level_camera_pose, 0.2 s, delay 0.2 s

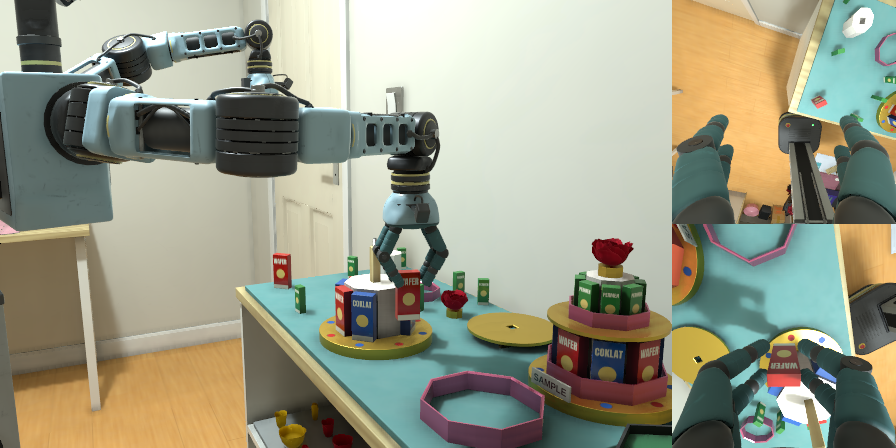R 113 246 894, 1 100 0, -100 1 -10, 28, tips 19 -22 131, 19 22 131, -19 24 131, -19 -25 131. L -180 27 1438, 0 100 0, 63 0 -78, 112, tips 19 66 131, 19 -66 131, -19 -66 131, -19 66 131. Base. Camera 398, 0 18 98, 100 2 0
R528562474501600500400501490028t500500500i500500500m500500500r500500500 L455507609500600500563500422112t500500500i500500500m500500500r500500500 B500500500

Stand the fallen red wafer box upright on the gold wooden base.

R525566475500600500408500461028m500489498r500511497
